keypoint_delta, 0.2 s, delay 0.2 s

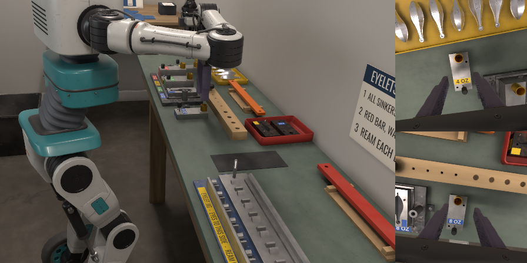R 44 480 1257, 1 100 0, 22 0 -97, 57. L -17 488 1755, -1 100 -1, 23 -1 -97, 57. Base. Camera 566, 3 44 90, 100 -6 0

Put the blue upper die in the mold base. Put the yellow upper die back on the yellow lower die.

R486508505498499502499500502 L500500499501501501501500501 B500500500
